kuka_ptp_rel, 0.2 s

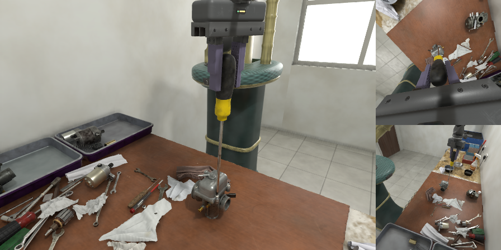R joints -25 47 12 61 -11 74 -33, 587 313 347, 1 -2 -100, 94 -34 2, 33. Torso joints 724. Camera 926 498 437, -71 -57 -41, -61 79 -3

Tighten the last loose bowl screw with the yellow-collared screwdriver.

PTP_REL {A1 -1.32, A2 -0.37, A3 -3.51, A4 0.28, A5 2.74, A6 -0.32, A7 14.48}
GRIP(23.5)
